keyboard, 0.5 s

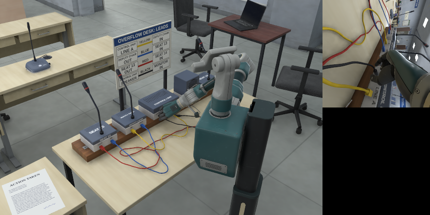R 14 1066 1527, -46 74 49, -73 0 -69, 18, tips 15 24 124, 15 70 125, 7 43 74, -10 40 66, -22 39 58. Base. Camera 1128, 0 55 84, 100 0 0

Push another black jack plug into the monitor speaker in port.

> d5 r19 s6 x1
